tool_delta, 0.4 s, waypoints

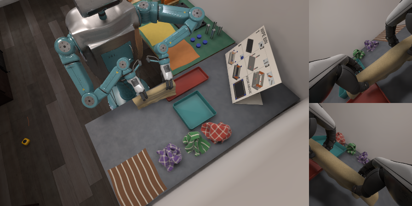R -106 892 491, 20 98 -9, 42 -17 -89, 29, tips 15 25 124, 22 69 126, 4 69 126. L 30 889 555, -2 98 -20, -43 17 89, 28, tips 16 -26 124, 22 -70 125, 4 -70 125. Base. Camera 1781, -4 90 44, 100 5 0

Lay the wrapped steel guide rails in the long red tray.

R501500498500500500485t503531489i499478493m500489496 L500500499500500500485t503472490i499520494m499509497 B497517512
